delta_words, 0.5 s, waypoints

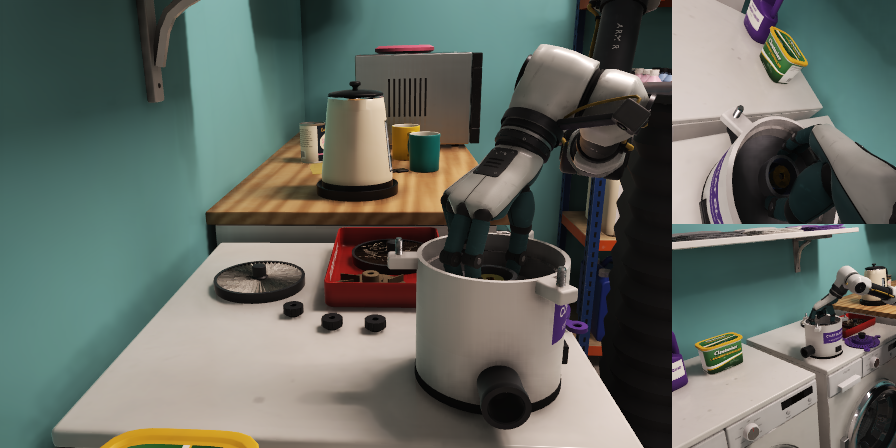R 159 236 582, 0 100 0, -82 0 -57, 47, tips 15 16 124, 23 77 125, 7 78 125, -10 43 56, -22 41 51. Base. Camera 354, -1 28 96, 100 3 0

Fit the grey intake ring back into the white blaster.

R down 3 near 1 tipaway 0 close 15t501520496i499489498m500490497r500500500l500500500 B500500500
